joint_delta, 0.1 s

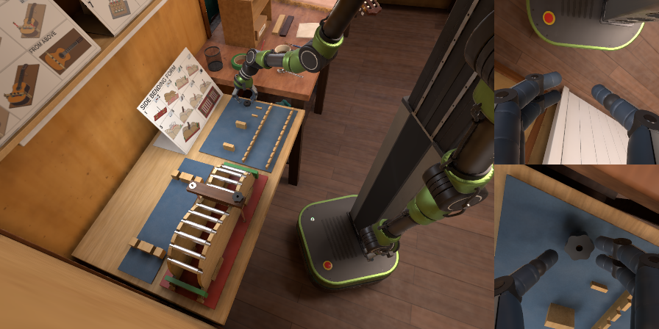R joints 55 15 54 41 -50 107, 405 -585 850, 0 0 -100, -100 5 0, 42, tips 0 -30 145, 12 29 147, -12 29 146. L joints -3 -17 40 2 -63 1, 34 220 661, 0 0 -100, -100 0 0, 34, tips 0 26 146, 12 -25 147, -12 -25 147. Torso joints 841. Base. Camera 483 480 1846, -1 -56 -83, -98 17 -10

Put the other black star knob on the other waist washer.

R499520437524533462500t500500500i500500500m500500500 L501500500499500500501t500500500i500500500m500500500 B500500500
